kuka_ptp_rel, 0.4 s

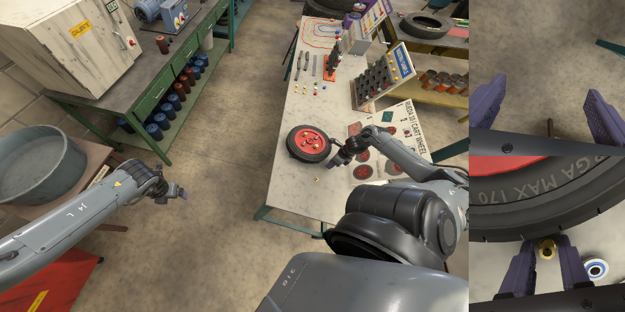R joints -57 49 45 78 -67 -17 -134, 73 -694 16, 0 0 -100, -8 -100 0, 30. L joints 103 2 -130 85 -49 17 -50, 501 16 160, 0 -4 -100, -71 -71 3, 94. Torso joints 504. Base. Camera 205 -47 818, 33 -34 -88, -72 -69 0

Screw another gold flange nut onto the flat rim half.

R: GRIP(0.0)
